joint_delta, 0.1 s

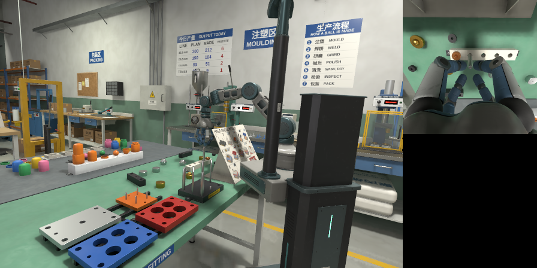R joints 27 -74 38 73 0 69 -41, 531 268 947, 0 0 -100, 4 100 0, 27, tips 0 -23 157, 23 0 157, 0 23 157, -23 0 157. Torso joints 579. Base. Camera -813 650 1207, 96 -26 -15, -25 -97 5

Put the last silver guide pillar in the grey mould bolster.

R502498506504500489500501t500500500i501500500m500501500r499500500 B500500500
